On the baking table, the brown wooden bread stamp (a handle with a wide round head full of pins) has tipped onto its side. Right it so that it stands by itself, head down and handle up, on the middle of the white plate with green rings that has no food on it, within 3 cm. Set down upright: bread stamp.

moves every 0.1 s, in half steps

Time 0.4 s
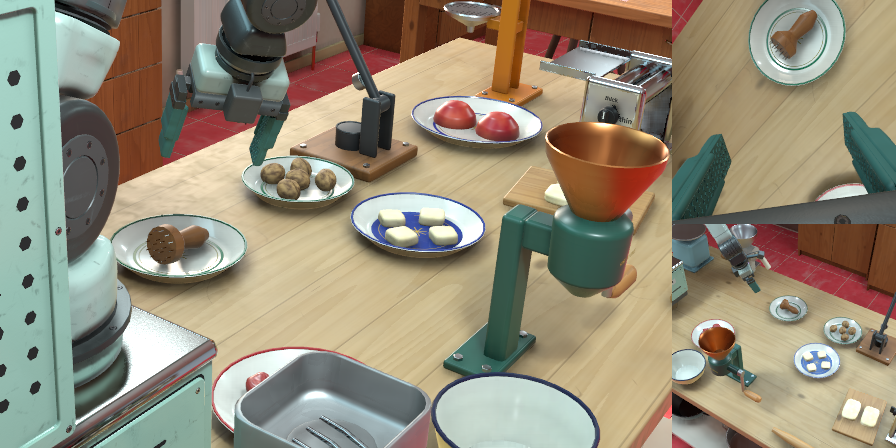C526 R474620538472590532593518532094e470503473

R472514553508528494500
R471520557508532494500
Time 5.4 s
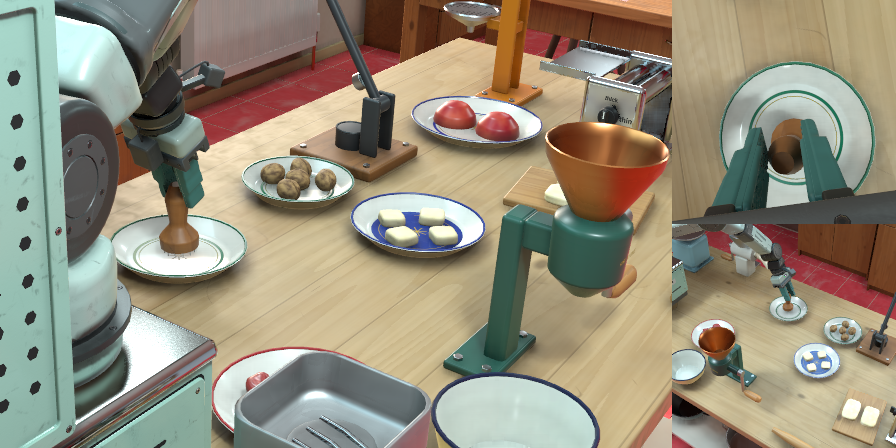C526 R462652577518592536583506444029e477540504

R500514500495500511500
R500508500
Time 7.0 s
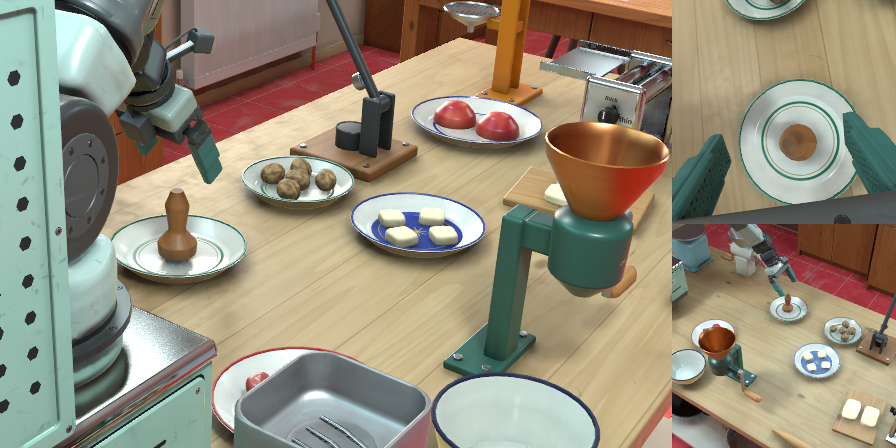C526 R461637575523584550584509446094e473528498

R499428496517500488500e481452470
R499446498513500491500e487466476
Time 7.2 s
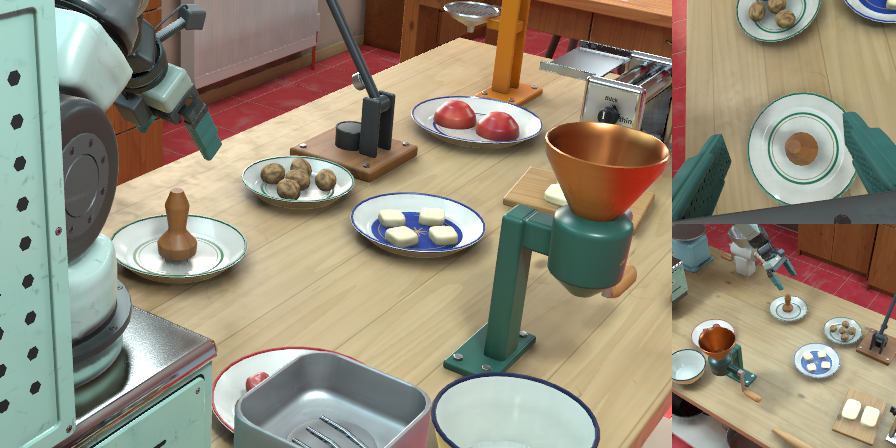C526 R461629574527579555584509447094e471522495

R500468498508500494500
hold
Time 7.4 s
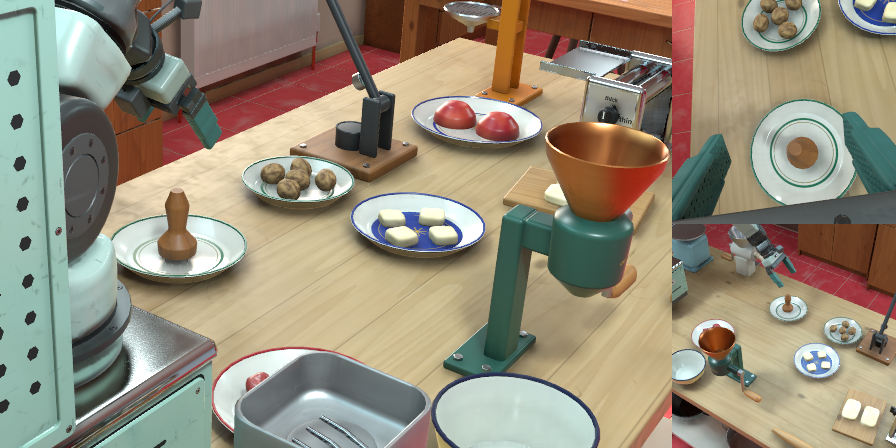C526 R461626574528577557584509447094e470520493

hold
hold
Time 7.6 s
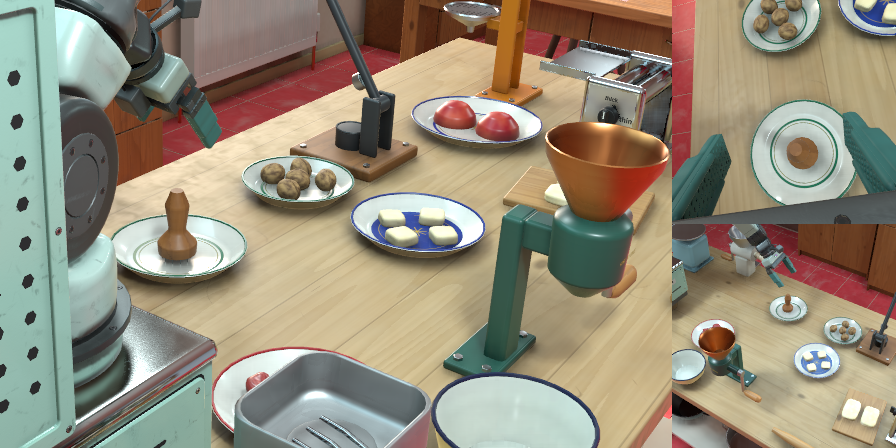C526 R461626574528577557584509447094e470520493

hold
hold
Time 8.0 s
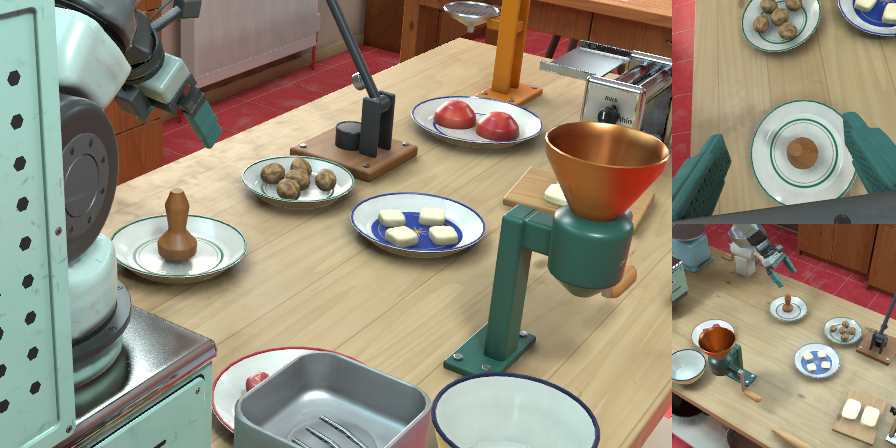C526 R461626574528577557584509447094e470520493

hold
hold
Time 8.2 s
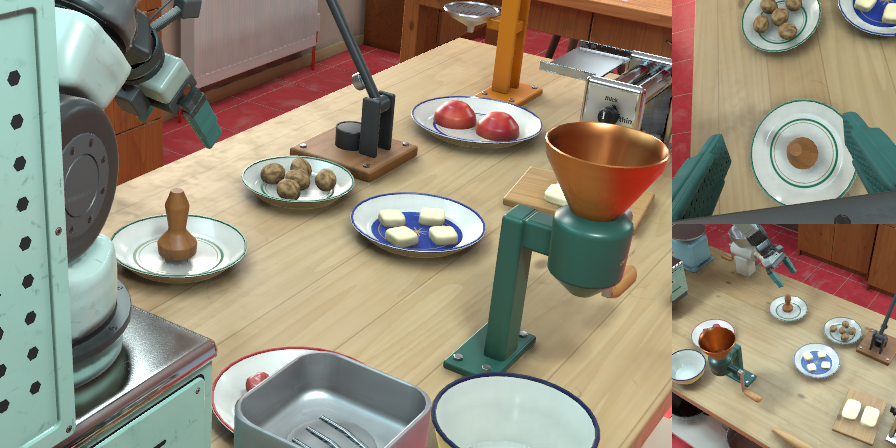C526 R461626574528577557584509447094e470520493

hold
hold
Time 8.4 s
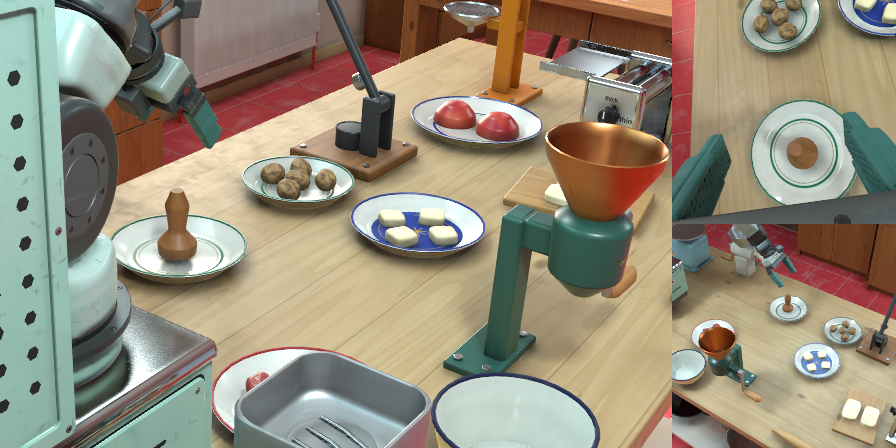C526 R461626574528577557584509447094e470520493

hold
hold
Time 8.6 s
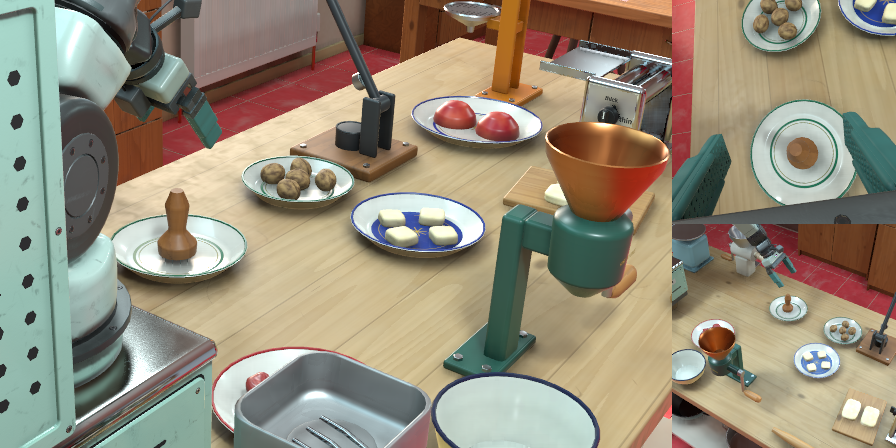C526 R461626574528577557584509447094e470520493

hold
hold
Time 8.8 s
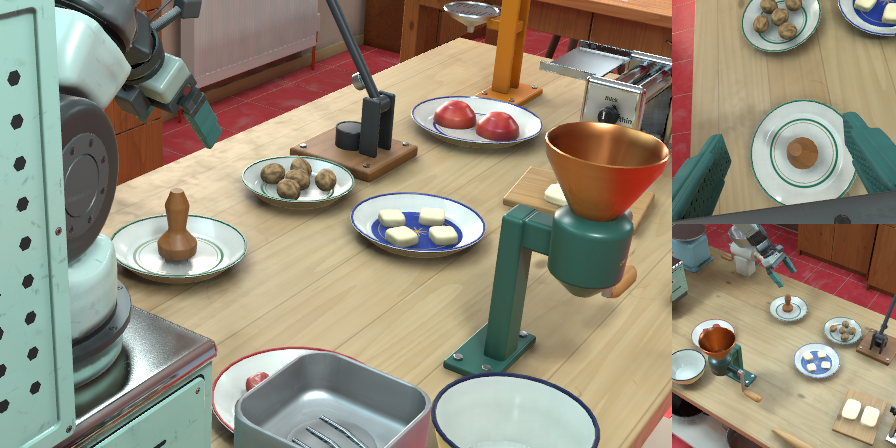C526 R461626574528577557584509447094e470520493

done
